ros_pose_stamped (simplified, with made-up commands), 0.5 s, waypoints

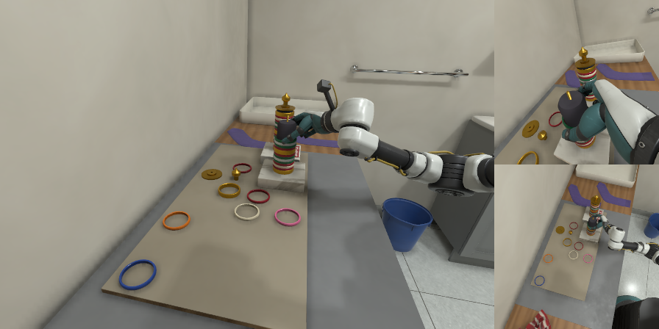R 551 -563 175, 77 -9 -63, -4 -99 10, 76, tips 15 1 124, 24 92 126, 7 92 125, -10 41 66, -21 39 59. Base. Camera 577 180 438, 11 -88 -45, -99 -14 2
pose: {position: {x: 0.5506, y: -0.5629, z: 0.1749}, orientation: {x: 0.902, y: 0.005, z: 0.429, w: 0.054}}
gripper: {position: 0.0760}
thumb: {thumb_x: 0.0154, thumb_y: 0.0011, thumb_z: 0.1244}
index: {index_x: 0.0237, index_y: 0.0918, index_z: 0.1256}
middle: {middle_x: 0.0065, middle_y: 0.0922, middle_z: 0.1252}
ring: {ring_x: -0.0103, ring_y: 0.0406, ring_z: 0.0658}
little: {little_x: -0.0212, little_y: 0.0392, little_z: 0.0593}
base: {forward: 0.0000, left: 0.0000, turn_left: 0.000}

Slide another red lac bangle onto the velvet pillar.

pose: {position: {x: 0.5104, y: -0.5487, z: 0.2386}, orientation: {x: 0.904, y: -0.068, z: 0.412, w: 0.091}}
gripper: {position: 0.0732}
thumb: {thumb_x: 0.0154, thumb_y: 0.0027, thumb_z: 0.1244}
index: {index_x: 0.0237, index_y: 0.0908, index_z: 0.1256}
middle: {middle_x: 0.0065, middle_y: 0.0910, middle_z: 0.1252}
ring: {ring_x: -0.0103, ring_y: 0.0406, ring_z: 0.0665}
little: {little_x: -0.0212, little_y: 0.0393, little_z: 0.0603}
base: {forward: 0.0001, left: 0.0001, turn_left: 0.000}
